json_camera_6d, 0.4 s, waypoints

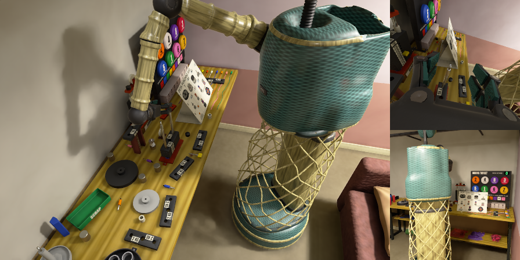R -173 -127 1353, 37 -26 89, 92 21 -32, 76. Base. Camera 1194, -7 -72 -69
{"arm": {"position": [-0.173, -0.127, 1.353], "rotation": [0.104, -0.942, -0.320, 0.923, 0.211, -0.322], "gripper": 0.076}, "base": [0.000, 0.000, 0.000]}

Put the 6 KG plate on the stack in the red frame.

{"arm": {"position": [-0.172, -0.127, 1.353], "rotation": [0.104, -0.942, -0.320, 0.923, 0.211, -0.321], "gripper": 0.076}, "base": [-0.001, 0.000, -0.259]}
